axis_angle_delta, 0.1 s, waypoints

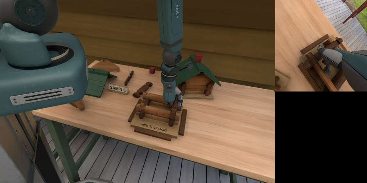R 507 122 884, 28 53 -80, -37 -71 -60, 0, tips 60 87 73, 22 53 78, 6 33 82. Base. Camera 132 -428 1375, 30 76 -57, 93 -35 2

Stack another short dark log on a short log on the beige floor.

position: 0.0 0.0 0.1; rotation: -0.26 -0.34 0.90 0.8; thumb: 1.1 -0.7 0.6; index: 0.0 0.0 0.0; middle: 0.0 0.1 -0.1
